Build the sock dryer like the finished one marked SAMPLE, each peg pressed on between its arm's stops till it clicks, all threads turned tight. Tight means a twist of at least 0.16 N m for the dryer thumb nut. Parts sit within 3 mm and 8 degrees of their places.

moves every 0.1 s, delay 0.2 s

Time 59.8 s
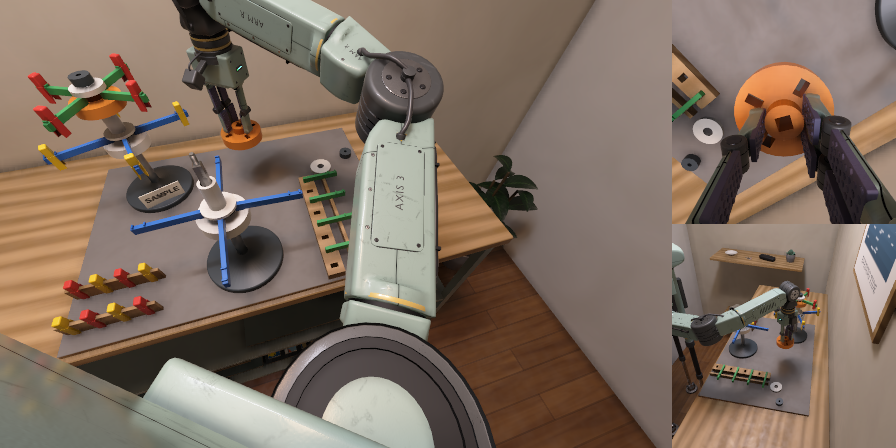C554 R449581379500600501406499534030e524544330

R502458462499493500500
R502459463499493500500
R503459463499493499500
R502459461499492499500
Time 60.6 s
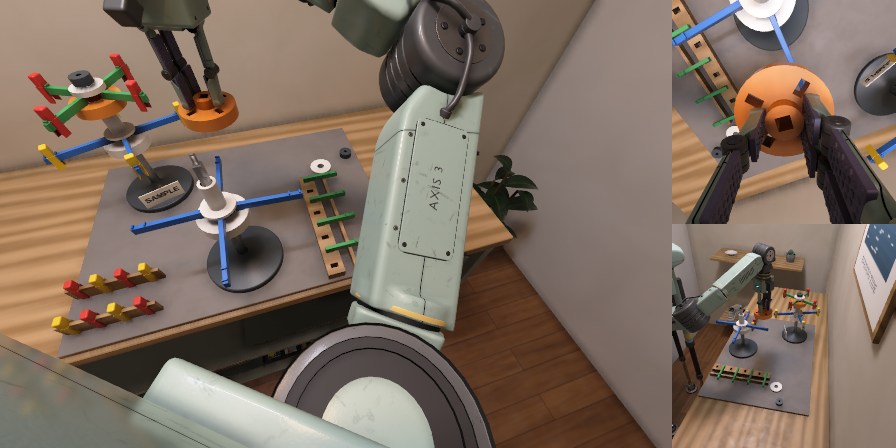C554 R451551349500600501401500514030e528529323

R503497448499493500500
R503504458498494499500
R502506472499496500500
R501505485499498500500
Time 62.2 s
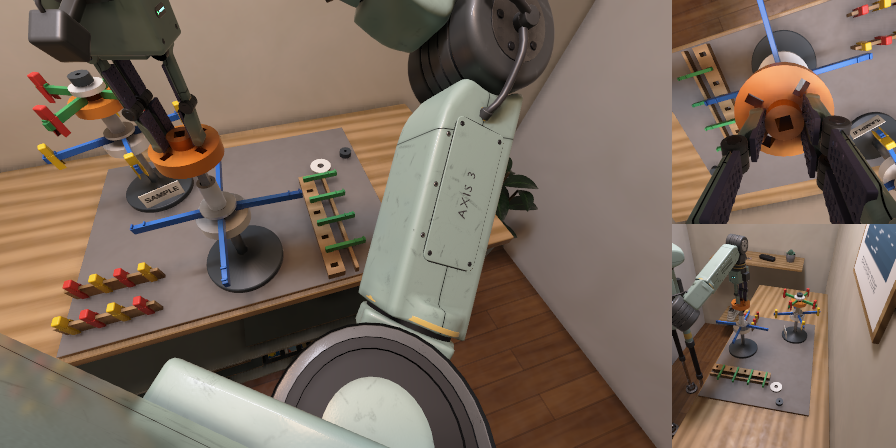C554 R453549322500600500400500500030e535526319

R500506500
R500506500
R500506500
R500504500
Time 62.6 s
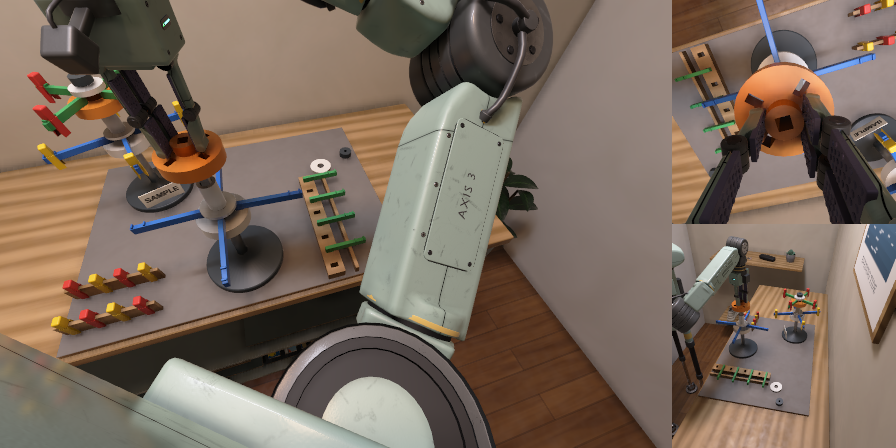C554 R453551322500600500400500500030e535527319

hold
hold
hold
R499507500
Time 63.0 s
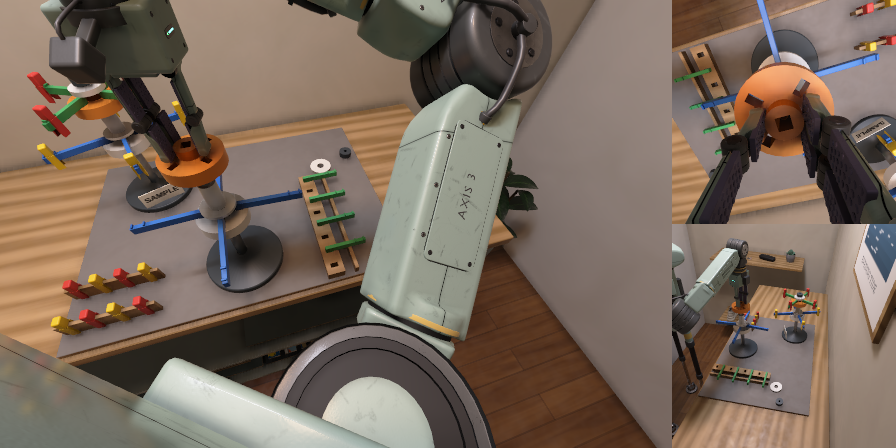C554 R453552322501600500400501500030e535528319

R499515500
R499519500499500501500
R499517500
R499513499
R499509499
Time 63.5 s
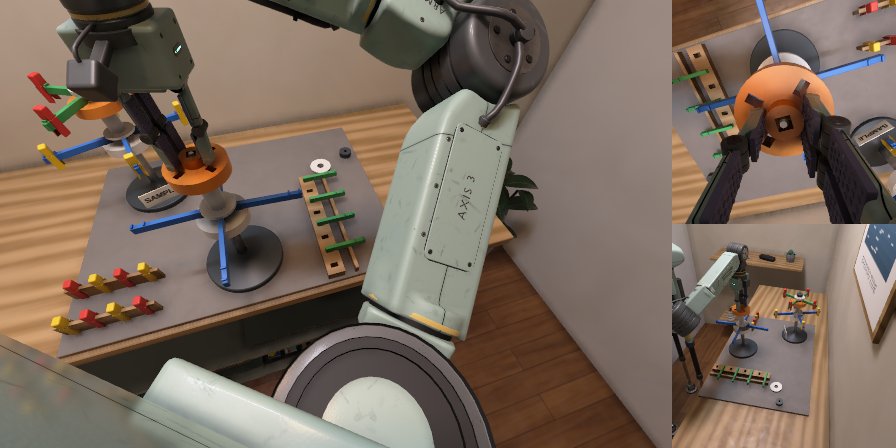C554 R453558322500600500400500500030e537531321

hold
R499501500
hold
hold
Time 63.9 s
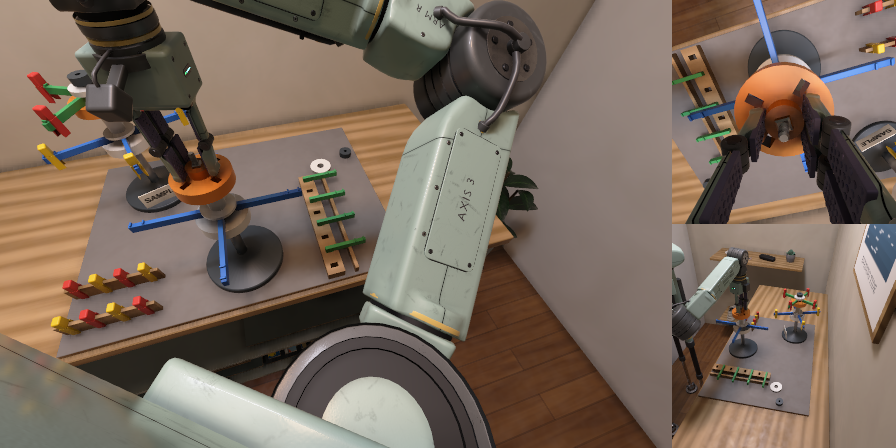C554 R453561322500600500400500500030e538532321

R500500500
hold
hold
hold
R500500500500500500524
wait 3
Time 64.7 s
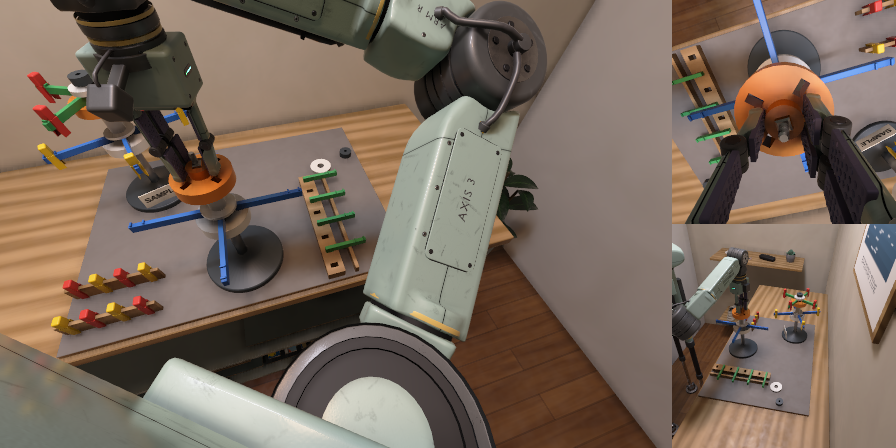C554 R454561322500600500400500500037e538532321

hold
hold
hold
hold
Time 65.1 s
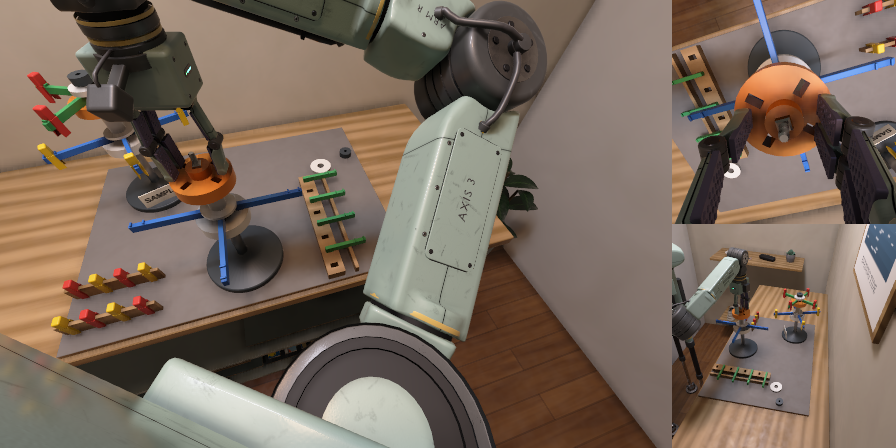C554 R454561322500600500400500500054e538532321

R499489500
R500478502
R506470511500505500500
R515472522500511500470
R522487534500518500500
